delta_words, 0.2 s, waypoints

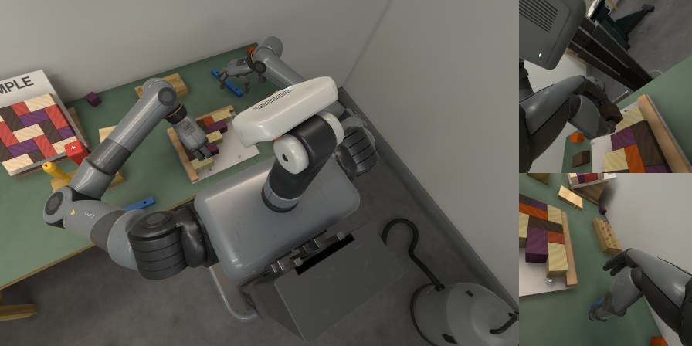R -12 816 716, -3 100 2, -98 -4 20, 81, tips 17 -2 124, 28 95 125, 6 95 125, -13 40 66. L -118 779 414, 20 97 12, -64 4 77, 31, tips 17 -24 123, 26 -72 125, 6 -71 124, -14 -43 56. Base. Camera 905, 9 91 40, 99 -10 0

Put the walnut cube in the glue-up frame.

R right 17 away 51 tipaway 2 cw 7 close 1t500500500i500500500m500500500r500500500 L right 44 down 22 near 1 cw 7 tipright 1 close 15t501489498i499506499m500506499r500500500 B500500500
